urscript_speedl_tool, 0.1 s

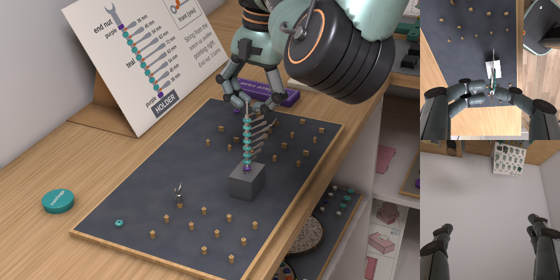R 877 -110 1090, 12 39 91, -99 -5 16, 126, tips 0 -75 146, 12 74 147, -12 74 147. L 41 546 978, -13 99 -6, 77 6 -63, 13, tips 0 15 129, 12 -14 131, -12 -14 131. Base. Camera 1537, -2 53 85, 100 5 0

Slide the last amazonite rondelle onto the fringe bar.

speedl(in_tool([0.000, 0.000, 0.000, 0.00, 0.00, 0.00]), a=5) # right
rq_move(0) # right
set_thumb([0.000, 0.000, 0.000]) # right
set_index([0.000, 0.000, 0.000]) # right
set_middle([0.000, 0.000, 0.000]) # right
speedl(in_tool([-0.026, -0.008, -0.113, -0.09, 0.18, -0.04]), a=5) # left
rq_move(219) # left
set_thumb([0.000, 0.000, 0.000]) # left
set_index([0.000, 0.000, 0.000]) # left
set_middle([0.000, 0.000, 0.000]) # left
set_base([0.000, 0.000, 0.00])
